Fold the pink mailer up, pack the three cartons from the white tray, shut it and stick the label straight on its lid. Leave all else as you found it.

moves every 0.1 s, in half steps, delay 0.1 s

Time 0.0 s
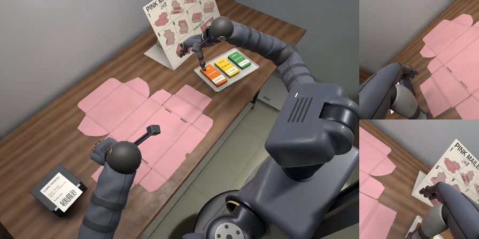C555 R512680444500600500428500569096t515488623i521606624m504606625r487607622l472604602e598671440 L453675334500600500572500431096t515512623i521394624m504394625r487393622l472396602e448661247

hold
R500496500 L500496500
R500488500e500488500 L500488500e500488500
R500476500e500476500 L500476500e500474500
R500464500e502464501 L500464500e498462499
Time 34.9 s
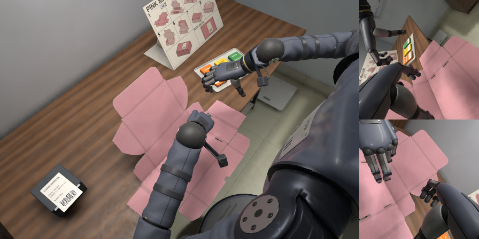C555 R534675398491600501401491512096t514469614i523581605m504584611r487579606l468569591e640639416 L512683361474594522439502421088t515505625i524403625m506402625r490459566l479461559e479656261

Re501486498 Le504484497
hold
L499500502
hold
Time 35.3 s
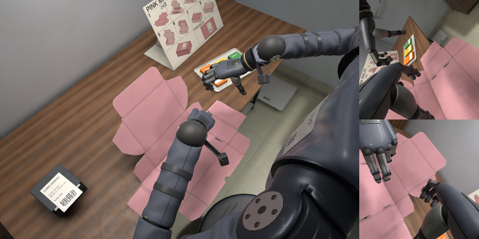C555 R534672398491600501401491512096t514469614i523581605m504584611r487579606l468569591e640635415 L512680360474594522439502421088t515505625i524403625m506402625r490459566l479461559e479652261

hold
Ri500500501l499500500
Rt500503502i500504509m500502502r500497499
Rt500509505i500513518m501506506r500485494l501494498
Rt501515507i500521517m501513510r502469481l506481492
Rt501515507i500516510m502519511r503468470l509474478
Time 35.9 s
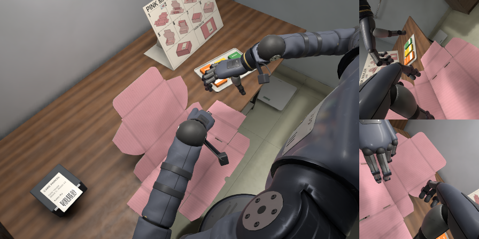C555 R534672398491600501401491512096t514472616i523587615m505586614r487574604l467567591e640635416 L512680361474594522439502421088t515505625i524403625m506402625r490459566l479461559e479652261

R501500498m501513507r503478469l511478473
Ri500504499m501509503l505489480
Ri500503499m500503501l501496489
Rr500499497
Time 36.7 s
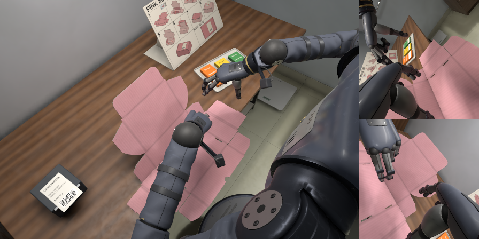C555 R536675394488599501402488512096t515487623i523606624m506606625r490540567l478539560e644636413 L509684359475595520439501421088t515505625i524403625m506402625r490459566l479461559e478651258

R551560418502496523500 L461586479495502493500
R550562420502496523500 L480590490
R550564420502496523500 L495588497498500499500
R550564420503496521500 L500578500
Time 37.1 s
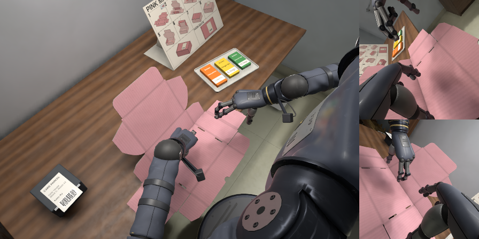C555 R546688377471596502405471509096t515487623i523606624m506606625r490540566l478539560e660638395 L500702355480597516439501421088t515505625i524403625m506402625r490459566l479461559e478650252

R553562419503496521500 L501562498
R553564419502494523500 L498544499
R552566421502490523500 L501530498
R553570428501482521500 Li501499500
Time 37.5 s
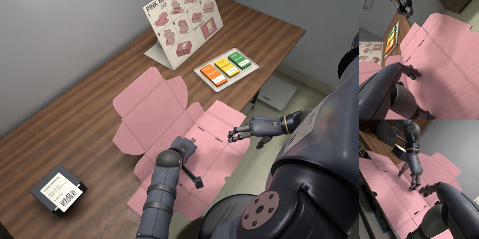C555 R557701360455589503411455506096t515487623i523606624m506606625r490540566l478539560e673638362 L500714355481597517439502421088t515505625i523403625m506402625r490459566l479461559e481653252

R550572438498476521500 Lt502499500i502498500
R545574448500474522500 Li503498500
R533578460500478522500
R511584477502490523500 Lt503498500i504497500
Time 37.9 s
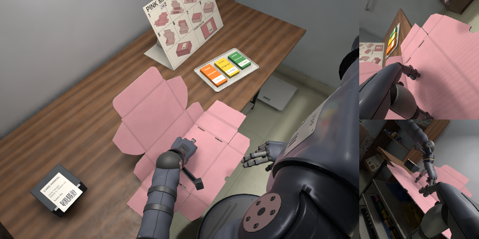C555 R566714346443582497418443494096t515487623i523606624m506606625r490540566l478539560e671639343 L501714355481596518439503421088t513506624i522404626m506402625r490459566l479461559e482653252

R486580491505500522500
R464562500505502518500 L496528498t504497500i504497500
R450538507502502510500 Li504496499
R441512512 Li504496499
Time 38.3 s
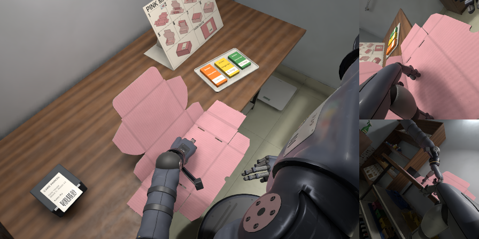C555 R566732341429570496431429487096t515487623i523606624m506606625r490540566l478539560e659651337 L501714355481596519439503421088t514506624i523403626m506402625r490459566l479461559e482653252

R445488513499498497500 L499528497t504496501i504496499
R462464515500494496500
R481446515501490494500 Li504496499
R487438518502490492500
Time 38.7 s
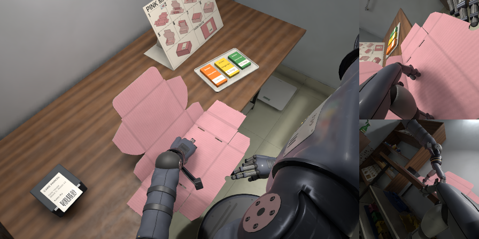C555 R556731343429570495431429486096t515487623i523606624m508604626r490540566l478539560e655655340 L500714355481596518439503421088t515506624i523403626m506402625r490459566l479461559e481653252

R483436521503488488500m498505499 Lt504496502
R478438527507488481500m498507499 Lt504495502
R473442533511486477500m498508498
R466448539514486476500m498509498 Li504495499
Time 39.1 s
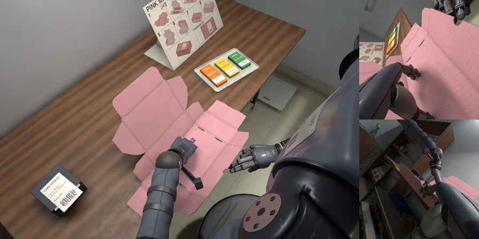C555 R553718347436577492426436477096t515487623i523606624m507602626r490540566l478539560e663650354 L500714355481596518439503421088t515505624i524403625m506402625r490459566l479461559e481653252

R461456539516488477500
R464466538518490477500m498508498
R466474537518492477500e420468661 Lt503495501
R466482539520496476500e417474622
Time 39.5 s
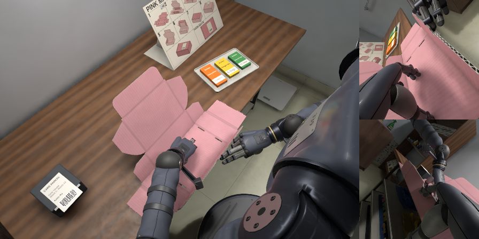C555 R547709353451587497420453463096t515487623i523606624m507606625r490540566l478539560e657645390 L500714355481596518439503421088t515505625i524403625m506402625r490459566l479461559e481653252

R464488538526498475500e415484588
R458498542526498473500
R451508541521500470500m496503500 Li503495500
R463512531512500479500m496501500
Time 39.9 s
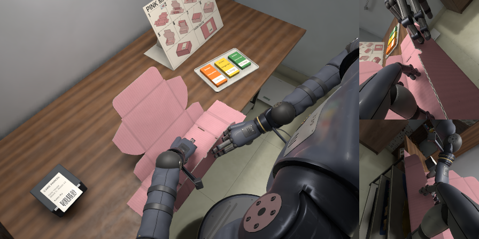C555 R541707361467594512415475454096t515487623i523606624m508610624r490540566l478539560e639641411 L500714355480596518439502421088t515505625i524402625m506402625r490459566l479461559e482653252

R481508517m496500501 Lt503495500
R493506510502502496500m497499501
Li502500500
Rm496498501 Lt504494501
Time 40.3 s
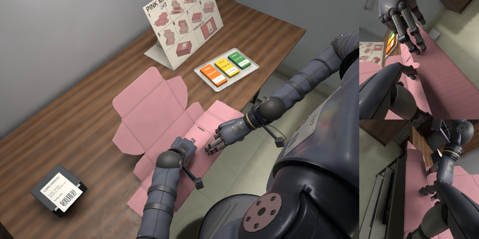C555 R537707364475595516413485453096t515487623i523606624m507610624r490540566l478539560e631641415 L500714355480596518439502421090t514505624i524398625m506402625r490459566l479461559e482653252

R497506507t500503501i500496501m497494501 Li502501500
R513502495490508506500t500507502i500493502m499494501r500500499 Li502502500
R534496476481514517500t500519504i500488503m499487502r500500497l501500498 Lt505493502i502503500
R549500459476516522500t501532504i499484503m500481501l501500497 Li502504500
